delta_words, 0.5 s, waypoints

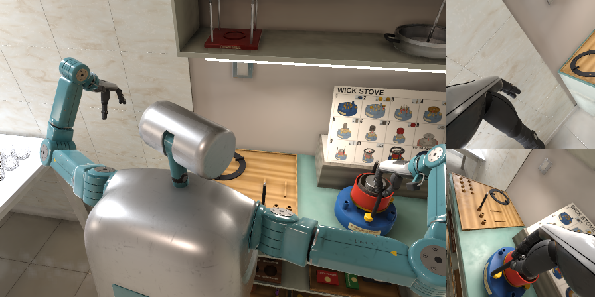R 472 681 642, -1 100 1, -38 -1 92, 4, tips 16 37 124, 24 55 126, 7 55 126. L -425 583 988, 0 100 0, -32 0 -95, 96, tips 15 12 123, 21 -106 124, 4 -106 125. Base. Camera 940, -1 62 78, 100 2 0

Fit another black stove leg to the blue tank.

R right 103 down 18 away 46 cw 4 close 4t501508497i499496499m500495498 L right 0 B500500500
